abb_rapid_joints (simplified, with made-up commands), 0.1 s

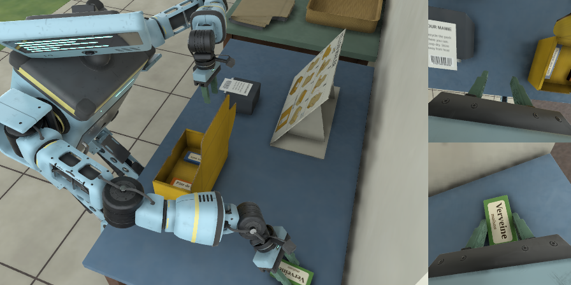R joints 116 14 -96 41 67 -48 40, 817 -193 796, 62 -2 -78, -3 -100 0, 54. L joints 142 64 -94 140 -82 90 -104, 373 244 921, 14 -1 -99, 0 -100 1, 49. Torso joints 319. Base. Camera 822 -662 1755, -30 62 -73, 90 43 -1
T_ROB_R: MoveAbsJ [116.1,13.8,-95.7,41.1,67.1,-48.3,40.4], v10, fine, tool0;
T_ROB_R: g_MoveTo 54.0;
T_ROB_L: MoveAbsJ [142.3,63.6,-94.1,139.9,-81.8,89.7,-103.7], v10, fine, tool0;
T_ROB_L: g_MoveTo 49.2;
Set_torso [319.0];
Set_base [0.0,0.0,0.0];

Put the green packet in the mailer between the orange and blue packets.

T_ROB_R: MoveAbsJ [118.3,16.9,-96.4,47.3,66.6,-50.6,43.2], v300, fine, tool0;
T_ROB_R: g_MoveTo 42.4;
T_ROB_L: MoveAbsJ [142.2,63.6,-94.2,140.1,-81.9,89.7,-103.5], v10, fine, tool0;
Set_torso [319.9];
Set_base [0.1,0.0,0.0];
